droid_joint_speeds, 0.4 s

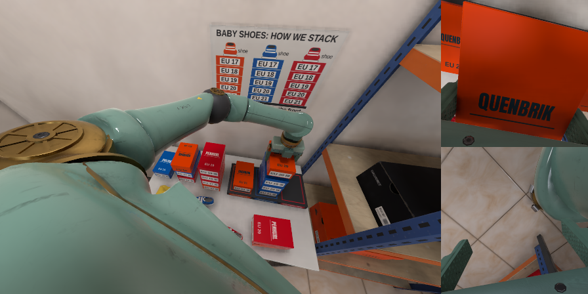R joints -11 19 -45 36 22 -15 35, 26 -310 561, 0 1 -100, 1 100 1, 110. L joints 76 14 -97 62 107 -87 -75, 532 95 973, 0 -1 -100, 49 -87 1, 98. Torso joints 473. Base. Head 41 50. Camera 87 50 1505, 48 42 -77, 65 -76 0

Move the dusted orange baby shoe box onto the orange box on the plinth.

[0.00, 0.00, 0.00, 0.00, 0.00, 0.00, 0.00, 0.00, 0.06, 0.02, -0.05, 0.06, 0.06, 0.00, 0.03, 0.14, 0.000, 0.000, 0.000, 0.000, 0.00, 0.00]
